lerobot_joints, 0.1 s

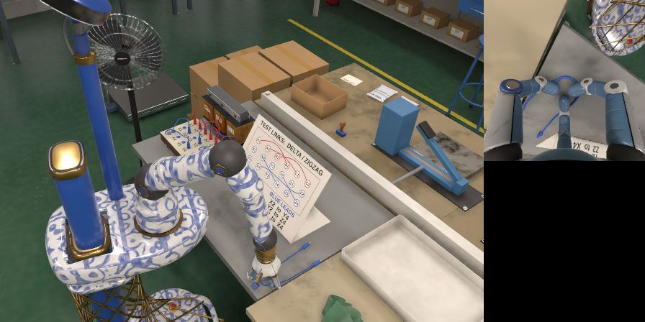R joints 49 46 10 123 3 11 -153, 369 -213 -4, 11 9 -99, -32 95 5, 15, tips 0 -16 128, 11 9 128, -14 8 131. Torso joints 585. Base. Camera -19 -1106 1359, 24 72 -65, 95 -30 1
{"j1.pos": 48.7, "j2.pos": 46.3, "j3.pos": 10.0, "j4.pos": 122.5, "j5.pos": 3.1, "j6.pos": 10.5, "j7.pos": -153.1, "grip.pos": 10, "thumb_x.pos": 0.0, "thumb_y.pos": -16.2, "thumb_z.pos": 128.5, "index_x.pos": 11.2, "index_y.pos": 8.6, "index_z.pos": 128.1, "middle_x.pos": -13.6, "middle_y.pos": 8.1, "middle_z.pos": 131.3, "t1.pos": 585.4, "forward.pos": 0.0, "left.pos": 0.0, "turn_left.pos": 0.0}

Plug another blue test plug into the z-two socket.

{"j1.pos": 51.1, "j2.pos": 46.7, "j3.pos": 10.1, "j4.pos": 123.6, "j5.pos": 2.0, "j6.pos": 9.8, "j7.pos": -154.3, "grip.pos": 14, "thumb_x.pos": 0.0, "thumb_y.pos": -18.2, "thumb_z.pos": 130.9, "index_x.pos": 16.1, "index_y.pos": 9.5, "index_z.pos": 132.0, "middle_x.pos": -14.0, "middle_y.pos": 8.6, "middle_z.pos": 132.0, "t1.pos": 584.8, "forward.pos": -0.1, "left.pos": 0.0, "turn_left.pos": 0.0}
